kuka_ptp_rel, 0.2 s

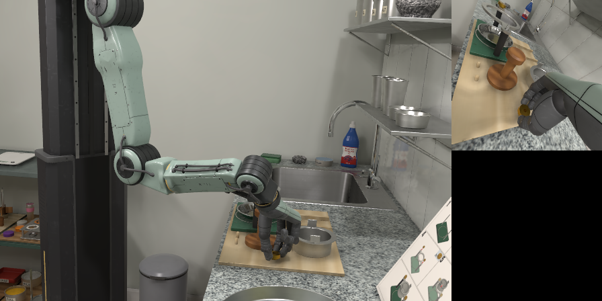R joints -20 6 96 35 -91 -72, 447 262 951, 0 -1 -100, -10 100 -1, 23, tips 20 36 148, 31 79 150, 8 78 149, -13 49 76. Torso joints 833. Base. Camera 1224 -584 1466, -74 63 -22, 64 77 5

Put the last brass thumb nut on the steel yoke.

PTP_REL {A1 -1.22, A2 3.40, A3 1.56, A4 0.66, A5 -5.23, A6 1.32}
GRIP(8.6)
SET_thumb({thumb_x 0.4, thumb_y 1.5, thumb_z 0.3})
SET_index({index_x 0.0, index_y -1.5, index_z -0.3})
SET_middle({middle_x -0.9, middle_y -1.2, middle_z -0.5})
SET_ring({ring_x 0.0, ring_y 0.0, ring_z -1.7})
